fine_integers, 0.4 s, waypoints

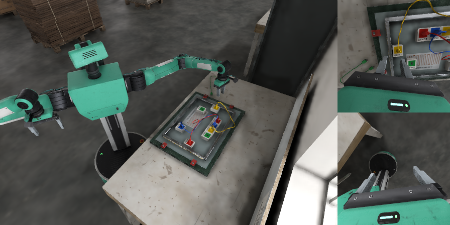R 334 -275 299, 0 0 -100, 0 -100 0, 110. L 287 780 155, 6 2 -100, 32 -95 0, 38. Base. Camera 1141 92 1053, -66 23 -72, 36 93 -3
33357,-27548,29924,31396,-2,-33,11000,28750,78020,15499,-30853,-5098,-1061,3779,0,0,0

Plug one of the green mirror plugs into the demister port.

33348,-27562,29918,31400,-2,-33,11000,24545,79694,15578,-29421,-11943,1815,3779,6,6,-2
